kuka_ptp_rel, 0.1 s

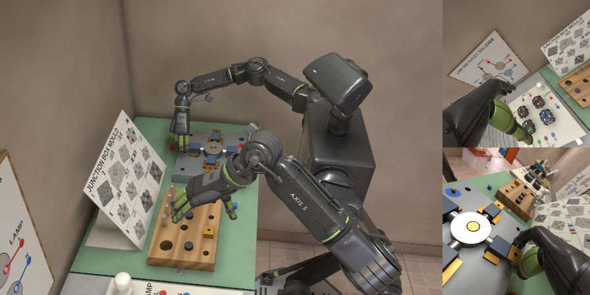R joints 90 51 -109 63 -42 72 87, 520 -312 80, 0 0 -100, -4 100 0, 28, tips 15 26 124, 24 69 125, 7 69 125, -10 43 56, -22 42 51. L joints 12 114 31 103 112 -89 24, 352 389 471, 0 0 -100, -100 0 0, 96, tips 15 12 123, 21 -106 124, 4 -106 125, -13 -107 122, -28 -104 102. Torso joints 422. Base. Camera 278 1019 1173, 6 -77 -63, -99 -10 3

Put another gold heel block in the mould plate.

R: PTP_REL {A1 -0.17, A2 0.01, A3 0.01, A4 -0.08, A5 0.01, A6 -0.06, A7 -0.16}
R: GRIP(13.2)
